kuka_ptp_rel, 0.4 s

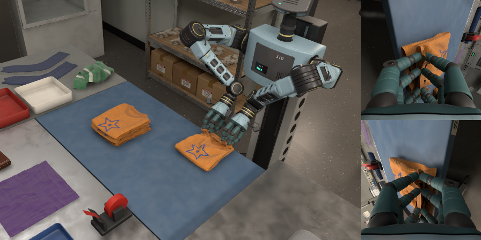R joints 108 17 -133 132 -147 77 134, 430 -66 39, 73 2 -69, -69 1 -73, 0, tips 19 -11 129, 19 5 127, -19 7 128, -19 -9 129. L joints 112 7 -135 129 -142 73 139, 431 42 40, 73 -3 -68, 68 -1 73, 1, tips 18 11 129, 19 -6 128, -19 -7 128, -19 8 129. Torso joints 637. Base. Camera 1422 650 994, -59 -53 -60, -70 71 7

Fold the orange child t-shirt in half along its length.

R: PTP_REL {A1 0.31, A2 0.15, A3 0.76, A4 0.76, A5 1.60, A6 0.08, A7 -0.54}
R: GRIP(17.8)
R: SET_thumb({thumb_x 0.0, thumb_y -11.0, thumb_z 3.4})
R: SET_index({index_x 0.0, index_y 16.4, index_z 5.8})
R: SET_middle({middle_x 0.0, middle_y 17.7, middle_z 6.5})
R: SET_ring({ring_x 0.0, ring_y -17.0, ring_z 6.0})
L: PTP_REL {A1 0.55, A2 0.95, A3 0.67, A4 1.00, A5 1.32, A6 -0.87, A7 -0.65}
L: GRIP(17.1)
L: SET_thumb({thumb_x 0.0, thumb_y 11.2, thumb_z 4.2})
L: SET_index({index_x 0.0, index_y -17.2, index_z 6.8})
L: SET_middle({middle_x 0.0, middle_y -16.2, middle_z 6.7})
L: SET_ring({ring_x 0.0, ring_y 17.5, ring_z 7.1})
